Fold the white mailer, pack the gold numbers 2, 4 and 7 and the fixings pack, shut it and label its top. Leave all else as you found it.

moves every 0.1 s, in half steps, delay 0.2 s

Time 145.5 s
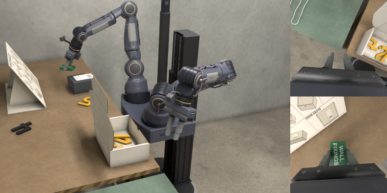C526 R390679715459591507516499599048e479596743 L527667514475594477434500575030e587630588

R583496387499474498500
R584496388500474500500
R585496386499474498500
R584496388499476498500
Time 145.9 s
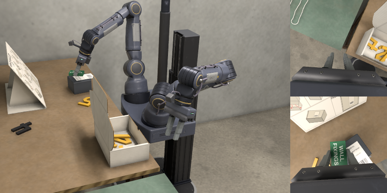C526 R408677692459591500499499600048e483597744 L527667514475594477434500575030e587630588

R585496386499476498500
R583496387497476499500
R583496387497474499500
R585496386499474498500e424502432
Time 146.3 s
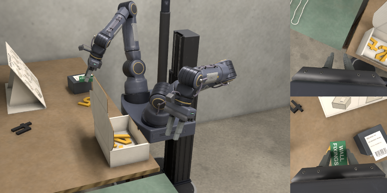C526 R426676669460591493482499598048e476596741 L527667514475594477434500575030e587630588

R583496387499476498500
R580496386499476498500
R574498382500474500500
R567500377500474500500
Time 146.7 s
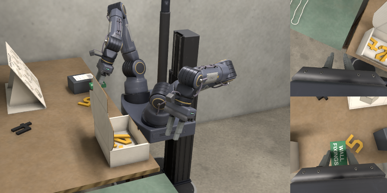C526 R441675648462591487466499594048e461597727 L527667514475594477434500575030e587630588

R551502374498476501500
R544504369497476499500e479532378
R538504370497476499500e486538383
R538504365497474499500e500544383
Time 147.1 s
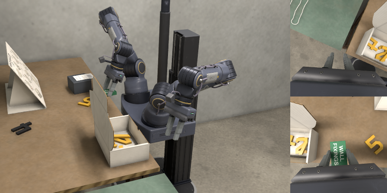C526 R456675623465592481450499587048e453600702 L527667514475594477434500575030e587630588

R537504363498474501500e512546385
R535504364498474501500e521552390
R534504367498476501500e530556394
R534504367498476501500e541564397
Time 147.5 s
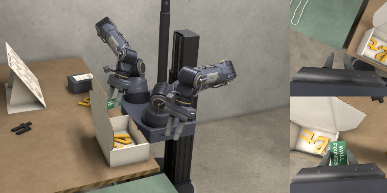C526 R466675592470592474434499575048e453609678 L527667514475594477434500575030e587630588

R535504369497476499500e554570400
R533508372497476499500e565580405
R527524396498480501500e561578423
R519542425496484502500
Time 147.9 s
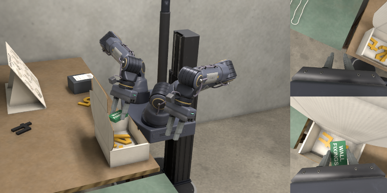C526 R474676564475592470422499563048e462622655 L527667514475594477434500575030e587630588

R509564457
R500582482498496501500
R495590496
R497582499
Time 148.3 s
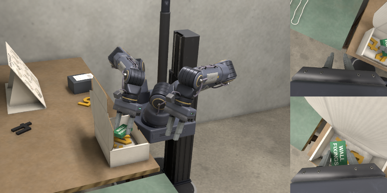C526 R479683548478592466416500554048e472636642 L527667514475594477434500575030e587630588

R499566503
R499550503
R499528503
hold
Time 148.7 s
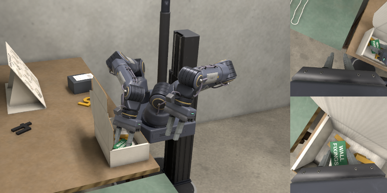C526 R479702546478591466415499553048e469641641 L527667514475594477434500575030e587630588

hold
R499504503500500500515
hold
hold
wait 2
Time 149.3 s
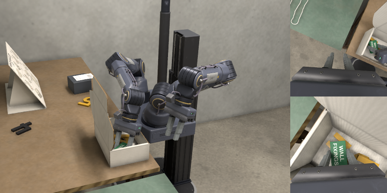C526 R479705546478591466415500553048e468642640 L527667514475594478434500575030e587630588

hold
R500484500
R500460500
R501434502
